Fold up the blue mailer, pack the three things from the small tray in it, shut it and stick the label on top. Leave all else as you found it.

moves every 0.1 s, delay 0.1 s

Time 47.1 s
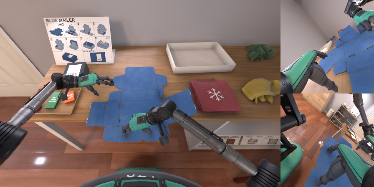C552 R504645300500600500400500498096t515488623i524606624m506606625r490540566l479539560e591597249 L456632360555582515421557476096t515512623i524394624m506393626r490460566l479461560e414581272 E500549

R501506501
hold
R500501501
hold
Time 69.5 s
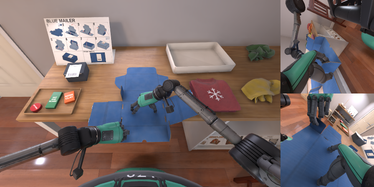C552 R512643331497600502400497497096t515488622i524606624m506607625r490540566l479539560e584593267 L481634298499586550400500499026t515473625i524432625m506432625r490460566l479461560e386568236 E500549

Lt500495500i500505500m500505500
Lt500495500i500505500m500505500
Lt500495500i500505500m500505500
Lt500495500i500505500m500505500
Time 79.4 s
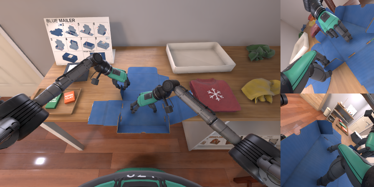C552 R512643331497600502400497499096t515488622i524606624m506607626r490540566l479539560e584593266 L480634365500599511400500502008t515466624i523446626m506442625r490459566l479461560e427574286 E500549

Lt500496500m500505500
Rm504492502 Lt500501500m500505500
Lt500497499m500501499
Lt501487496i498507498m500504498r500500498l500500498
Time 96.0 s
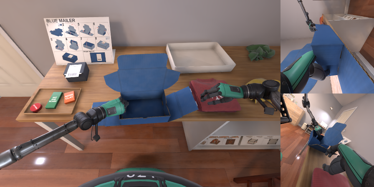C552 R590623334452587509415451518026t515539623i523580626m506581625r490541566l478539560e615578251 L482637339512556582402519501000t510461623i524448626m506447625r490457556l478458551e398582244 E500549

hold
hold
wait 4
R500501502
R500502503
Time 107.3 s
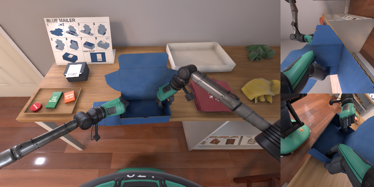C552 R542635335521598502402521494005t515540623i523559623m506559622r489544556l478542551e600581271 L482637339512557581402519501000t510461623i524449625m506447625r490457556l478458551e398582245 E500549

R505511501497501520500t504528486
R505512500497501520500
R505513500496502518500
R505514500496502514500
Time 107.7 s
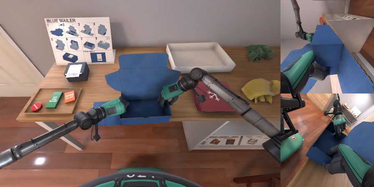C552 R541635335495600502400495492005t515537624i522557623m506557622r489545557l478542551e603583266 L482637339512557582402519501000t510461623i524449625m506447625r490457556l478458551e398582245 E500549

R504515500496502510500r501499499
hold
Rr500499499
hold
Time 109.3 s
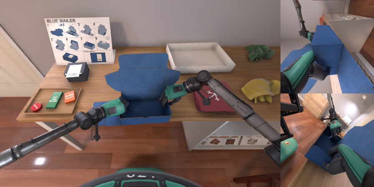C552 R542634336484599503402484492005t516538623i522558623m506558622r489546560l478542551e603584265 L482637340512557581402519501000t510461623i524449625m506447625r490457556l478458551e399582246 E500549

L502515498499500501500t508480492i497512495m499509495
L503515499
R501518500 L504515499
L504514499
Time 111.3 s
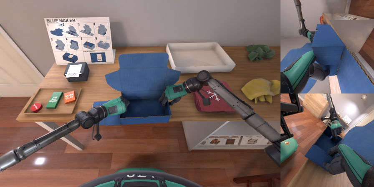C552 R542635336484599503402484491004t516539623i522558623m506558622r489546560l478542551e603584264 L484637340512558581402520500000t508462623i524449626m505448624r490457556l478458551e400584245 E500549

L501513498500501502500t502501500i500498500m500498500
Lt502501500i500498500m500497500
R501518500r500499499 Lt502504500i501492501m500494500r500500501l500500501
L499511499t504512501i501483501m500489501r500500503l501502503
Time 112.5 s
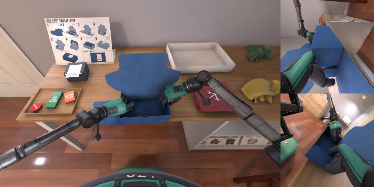C552 R542635336484599503402484492004t516539623i522558623m506558622r489547560l478542551e602584265 L484638339512561578402519500068t515495624i524412625m506412625r490459565l479461558e400584245 E500549

Lr500501501
Lr500501501l501500502
L500510500l500500501
L500509500
L500508499
L501499494502499502500
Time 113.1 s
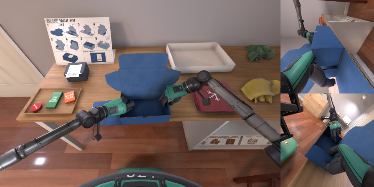C552 R542635336484599503402484492004t516539623i522558623m506558622r489547560l478542551e602584265 L484638339512561578402518500068t515495624i524412625m506412625r490460566l479461559e400584245 E500549

L501489488499498503500
L500478487498496503500
Rr500498499 L499473488496496503500
L495470487491498501500
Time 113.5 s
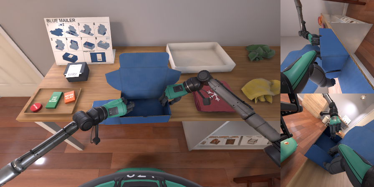C552 R542634336483599503402483492004t516539623i522559624m506559623r489546559l478542551e602584264 L484630332506566575401514495068t515495624i524412625m506412625r490460566l479461559e404589232 E500549

L492467485486500497500e485486497
Rr500499499 L484469487481500494500e476477504
L475474490477499491500
L467481493476498489500
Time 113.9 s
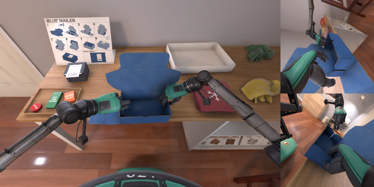C552 R542634336483598503402483493005t516539623i522558624m506559622r489545558l478542551e602584264 L477618324511582556403520490068t515495624i524412625m506412625r490460566l479461559e394580233 E500549

L462488495476497488500e475466499
L455503495480496486500e485477487
L449518495485495485500e495492476
L446528495488494484500
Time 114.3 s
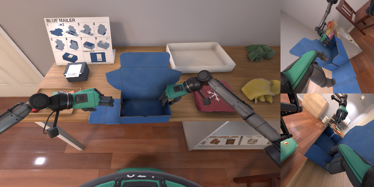C552 R542634336483599503402483492004t516539623i522558624m506559622r489545558l478542551e602584264 L459618320527591532409535478068t515495624i524412625m506412625r490460566l479461559e387570228 E500549

L446532495489494484500
L447534495490494485500
L449533495491494486500
L467522497494496490500
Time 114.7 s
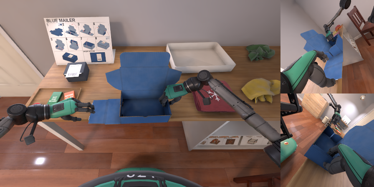C552 R542634336483599503402483492004t516539623i522558624m506559622r489545558l478542551e602584264 L437631316546586522421551465068t515495624i524412625m506412625r490460566l479461559e393577221 E500549

L487509500
L498503502499499500500
hold
Lt500494500i497496500m498494500
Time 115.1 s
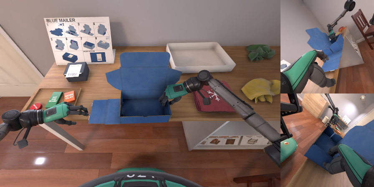C552 R542634336483599503402483492004t516539623i522558624m506559622r489545558l478542551e602584264 L434633315548585522424553462068t515495624i524412625m506412625r490460566l479461559e394579221 E500549

Lt499480500m498490500
Lt497484501i498490499m498490500
Lt497486500i500490498m499490499
Lt500487500i501490498m500490499
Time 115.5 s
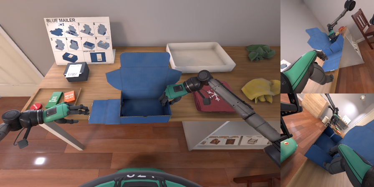C552 R542634336483599503402483492004t516539623i522558624m506559622r489545558l478542551e602584264 L434633315548585522424553462062t513478625i521403625m504401625r490460566l479461559e394579221 E500549

Lt501486500i501490498m500490499
Lt502487499i501490497m500490498
Lt502489499i501490497m500490498
Li501491497m500490498
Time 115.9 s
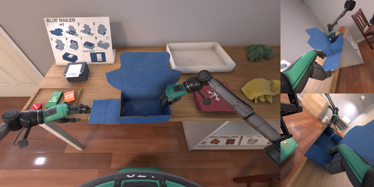C552 R542634336483599503402483492004t516539623i522558624m506559622r489545558l478542551e602584264 L434633315548585522424553462059t515463624i522391621m504388623r490460566l479461559e394579221 E500549

Lm500493498
Li500495498m500494499
Li500495498m500495499
Li500495498
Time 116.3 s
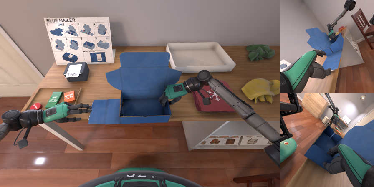C552 R542634336483599503402483492004t516539623i522558624m506559622r489545558l478542551e602584264 L434633315548585522424553462064t515460624i523383619m504379622r490460566l479461559e394579221 E500549

Li500495497m500496499
Li500497498m500496499
Li500497498
L501501503m500498500
Lm500499500
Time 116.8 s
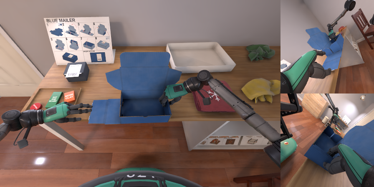C552 R542634336483599503402483492004t516539623i522558624m506559622r489545558l478542551e602584264 L434633315548585522424553462068t516459624i523380617m504374621r490460566l479461559e394579221 E500549

Li500497498
hold
Lt500501500
L501507503
L501521504500501500500
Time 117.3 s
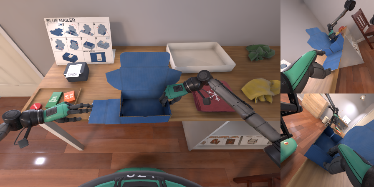C552 R542634336483599503402483493004t516539623i522558624m506559622r489545558l478542551e602584264 L434634316548585522424553462069t516460624i523379617m504374621r490460566l479461559e394579221 E500549

L501531506501502500500e510513513
L502535506501502500500
L506530506501501500500
L515520504
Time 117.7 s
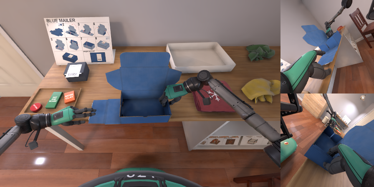C552 R542634336483599503402483492005t516539623i522558624m506559622r489545558l478542551e603584264 L436647317550584522423554465069t515460624i523379617m504374621r490460566l479461559e400586227 E500549

L521509504
L525503503
L525499504500501501500
L523495504500502501500
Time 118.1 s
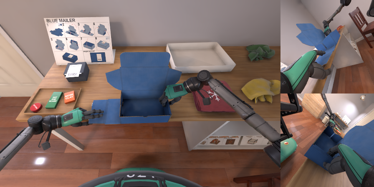C552 R542634336483599503402483493004t516539623i522558624m506559622r489545558l478542551e602584264 L445649318549584522423554466069t515460624i523378617m504374621r490460566l479461559e403588227 E500549

L518489505499503502500
L512484505498505504500e489490506
L510478505497507505500t500496500e485486511
L511472505497509508500t501490498
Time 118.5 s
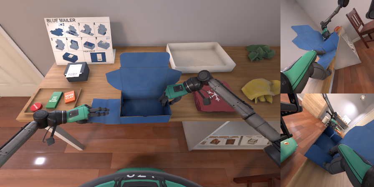C552 R542634336483599503402484493005t516539623i522558623m506559622r489545558l478542551e603584264 L451643319546587517418549471073t515464625i523378616m504374621r490460566l479461559e399585230 E500549

L513469505497510509500t501486496
L514469504497508507500t502486496
L516471504497506505500t502487496
L519473503497505504500t502489496
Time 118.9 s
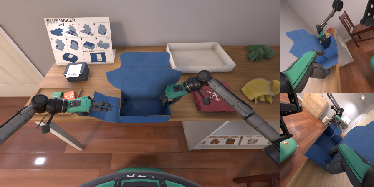C552 R542634336483599503402483493004t516539623i522559624m506559622r489545558l478542551e603584264 L455630320538592510410539480069t515460624i523378616m504374621r490459565l479461559e394579235 E500549

L522474503498505504500
L525477504498505504500
L528479504498505504500
L530482504498505504500
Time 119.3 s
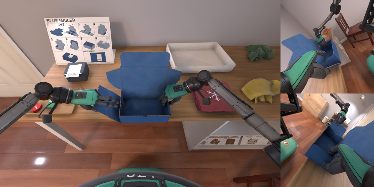C552 R542634336483599503402483493004t516539623i522559624m506559622r489545558l478542551e603584264 L465619320532595506406532487067t515458623i523378616m504374621r490459565l479461559e393577242 E500549

Rr500499499 L531485504498505503500
L532488504498505503500
L534491504498504503500
Rr500499499 L535494504498504503500
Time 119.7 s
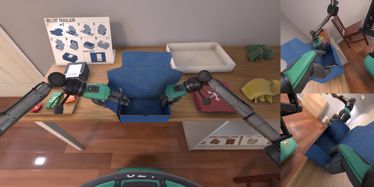C552 R542634336483599503402483493004t516539623i522558623m506558622r489545557l478542551e603584264 L478614320526597502404526493070t515460624i523378616m504374621r490459566l479461559e398580251 E500549

L521499503499504502500
L493505502499502498500t499493499
L471510500499500494500t497490498
L462513499499500493500t495494498
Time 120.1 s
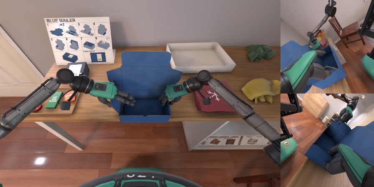C552 R542634336483599503402484492004t516539623i522558623m506558622r489545557l478542551e602584264 L476614320526596501404526497073t514464625i523378616m504374621r490459566l479461559e398579251 E500549

L461517499499500494500t495496498
L464522498499500496500
L469524491499500497500t497497499e490493482
L477522480t502499500
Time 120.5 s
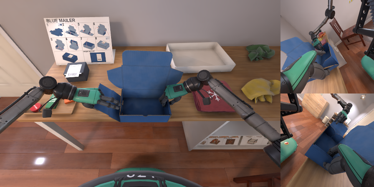C552 R542634336483599503402484493004t516539623i522558623m506558622r489545557l478542551e602584264 L461622317533594501406533496070t509460624i523378616m504374621r490460566l479461559e393577242 E500549

L485516479t505500501
L494508488t508501501
Lt504501501
hold
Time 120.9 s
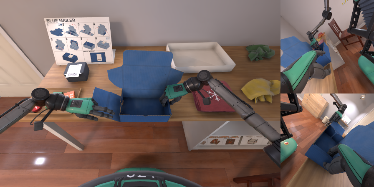C552 R542635336483599503402484493004t516539623i522558623m506558622r489545557l478542551e602584264 L457627311534594501406534496070t516461625i523378616m504374621r490460566l479461559e391574237 E500549

L501501503
hold
R498518497
R497518497
R496518496
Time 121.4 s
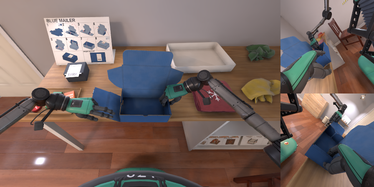C552 R542635336483599503402484493004t516539623i522558623m506558622r489545557l478542551e602584265 L458627311533594501406533496071t515461625i523378616m504374621r490460566l479461559e391575237 E500549

R496518496
R496518496
R496518497
hold
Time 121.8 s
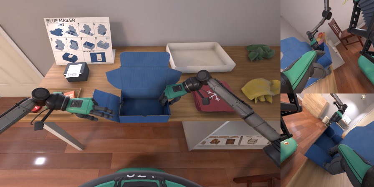C552 R541635336484599503402484493004t516539623i522558623m506558622r489545557l478542551e602584265 L458627311533594501406533496071t515461625i523378616m504374621r490460566l479461559e391575237 E500549

hold
L489477504500501499500t500511501i501518508m501523506
L478455507500502497500t500525500i501539510m502540505
L470453518500499496500t500524499i501536508m502542503
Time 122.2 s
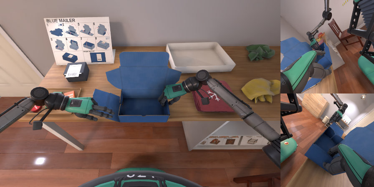C552 R541635336484599503402484493004t516539623i522558623m506558622r489545557l478542551e602584265 L454620312534594501406534497065t515466625i523388621m505385625r490460566l479461559e388570237 E500549

L465465531500494495500
L461481543500489495500i500508498
L462498547500487495500
L471518538500489496500
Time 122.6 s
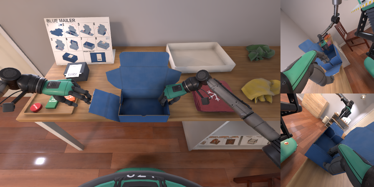C552 R541635336484599503402484493004t516539623i522558623m506558622r489545557l478542551e602584265 L439607325541591506410541488052t515486624i524419626m506419625r490460566l479461559e389570243 E500549

L482534525500494496500e513515514
L490543514501497497500
L494545508501499497500
L500543506
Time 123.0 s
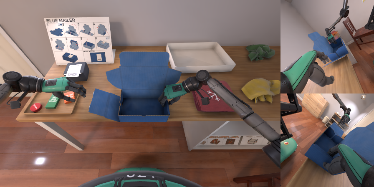C552 R541634336484599503402484493004t516539623i522558623m506558622r489545557l478542551e602584265 L432621334546588510414547481052t515486624i524420625m506419625r490460566l479461559e395577248 E500549

L507537506500500498500
L519524504500501499500
L529508503500503500500
L531492503500504502500
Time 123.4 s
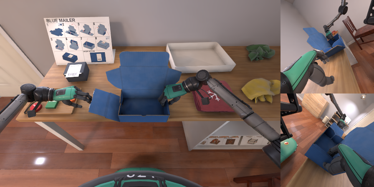C552 R541634336484599503402484493004t516539623i522558623m506558622r489545557l478542551e602584265 L438633335549587510415550482052t515486624i524420625m506419625r490460566l479461559e401583251 E500549

L529481504500505502500
L527476505499506503500e497493507
L528476505499506503500
L529477505499506503500
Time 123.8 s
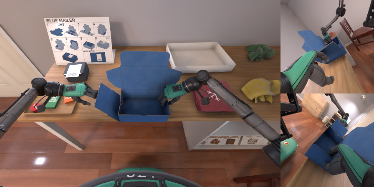C552 R541635336484599503402484493004t516539623i522558623m506558622r489545557l478542551e602584265 L450625336546589506412546489052t515486624i524420625m506420625r490460566l479461559e400581254 E500549

L529480505499506503500
L529483505499506503500
L527486504500505503500
L525490503500503503500
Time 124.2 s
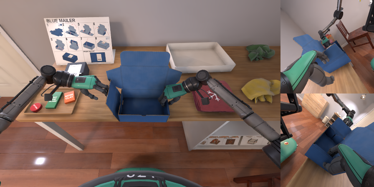C552 R541635336484599503402484493004t516539623i522558623m506558622r489545557l478542551e602584265 L462616337542591501409542497052t515486624i524420625m506420625r490460566l479461559e403580259 E500549

L523494503500502503500
L521498503500501503500
L521501503
L520506502
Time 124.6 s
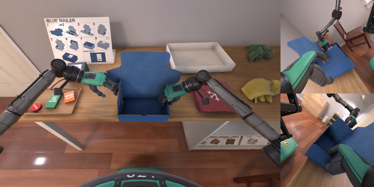C552 R541635336484599503402484493004t516539623i522558623m506558622r489545557l478542551e602584265 L472614337537593500407537499051t515486624i524420625m506421625r490460566l479461559e405581263 E500549

L519510502
L517515502499500501500m500498500
L515517502499500502500i500498501
L512520502500500506500m500498500
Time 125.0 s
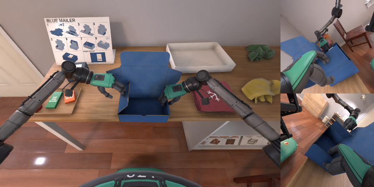C552 R541635336484599503402484493004t516539623i522558623m506558622r489545557l478542551e602584265 L480618337536593500407536499050t515486624i523422625m506421625r490460566l479461559e409583264 E500549

L510521502500500511500i500497501
L508520502500501519500i501496500
L507518502500501526500i501497500m500501500
L505515502500500529500e507488522
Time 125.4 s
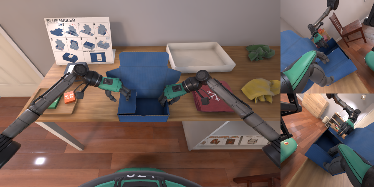C552 R541635336484599503402484493004t516539623i522558623m506558622r489545557l478542551e602584265 L483626337516599500401516500052t515487624i524419625m506419625r490460566l479461559e412582269 E500549

L503513502500500529500i500501500
L502511502500500529500m500500501
L502510503499499527500
L500506503500499517500m500500501
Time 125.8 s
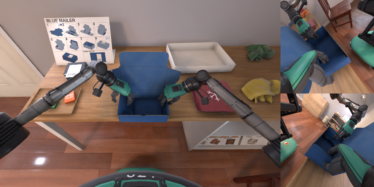C552 R541634336484599503402484493004t516539623i522558623m506558622r489545557l478542551e602584265 L483630337473596500404473500052t515486624i524419625m506419625r490460566l479461559e419578279 E500549

L500503503500500507500
L499502502
hold
hold
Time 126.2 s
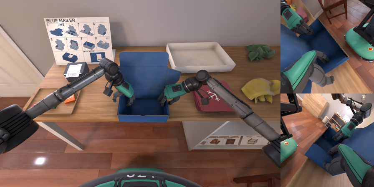C552 R541634336484599503402484493004t516539623i522558623m506558622r489545557l478542551e602584265 L482631337463593500407463499053t515486624i524419625m506419626r490460566l479461559e420577280 E500549

Lm500501500
Lt500496500i500505500
L500503502t500490500i500510500
L500505502t500488500i500512500
L501505502t500489500i499499500
L501505502t500490500
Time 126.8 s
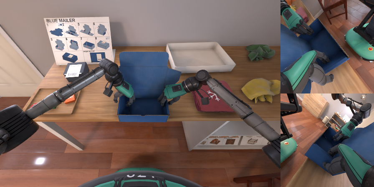C552 R540634336484599503402484493004t516539623i522558623m506558622r489545557l478542551e602584265 L483632337463593500407463499040t515477624i524426626m506420626r490460566l479461559e420578280 E500549

L500504502500500501500t500496500i499503499m500501499
L501504502t500498499i500509499m500504499r500500499l500500499
L501504502r500500498l500500498
L501504502499500501500t500497499m500504500r500500497
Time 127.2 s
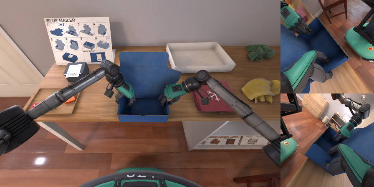C552 R541634336484599503402484493004t516539623i522558623m506558622r489545557l478542551e602584265 L483633337463593500407463499034t515473624i524426625m506422625r490460566l478461559e421578280 E500549

Lt500495499m500503500
L500502502t501494499l501499499
Lt501492498i500506499m500503499r500499499l501499499
Lt501491498r500499498
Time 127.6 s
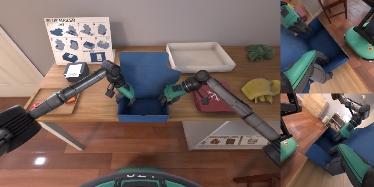C552 R541634336484599503402484493004t516539623i522558623m506558622r489545557l478542551e602584265 L483634337462592499408462499031t515472624i524428625m506425625r490460563l479460557e421578280 E500549

Lt501490497i499507499m500503499l500500499
Lt501490497i499507499l500500499
Lt501489497i499508499m500503500r500500499l500500499
L500502502t501488497i499508499l500500499
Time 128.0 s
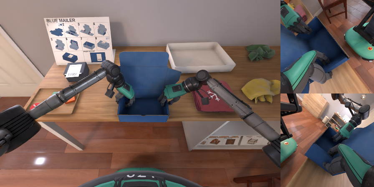C552 R541634336484599503402484493004t516539623i522558623m506558622r489545557l478542551e602584265 L483634337462592499408462499026t515470623i524430625m506428624r490459562l479460556e421578280 E500549

Lt501487497i499508499m500503500r500500499l500500499
Lt502486496i499508498m500503499l500500499
L500502502t502485496i499509498m500504499r500499499
L500502502500501499500t502483495i499510498m500505499r499499499l500500499
L499502502t502482495r499499499
